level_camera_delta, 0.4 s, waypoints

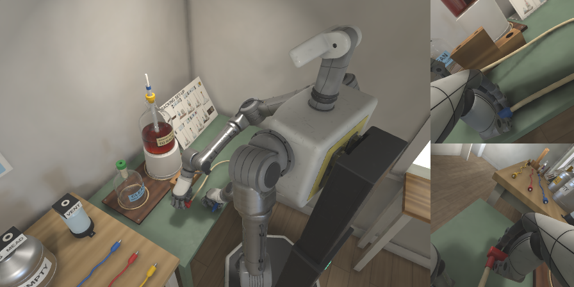R -142 1031 684, 1 100 -1, -49 0 -87, 16, tips 16 33 134, 25 65 136, 7 66 135, -11 77 132. L 2 1091 719, 0 100 0, 87 0 -50, 15, tips 16 -33 134, 25 -64 135, 7 -64 135, -11 -92 133. Base. Camera 1107, 0 69 73, 100 0 0

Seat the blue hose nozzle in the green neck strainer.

R498450523487515498485t504522493i498487496m499493497r500500500 L487453500509496501485t502487496i499508498m500504498r500500500 B500500500
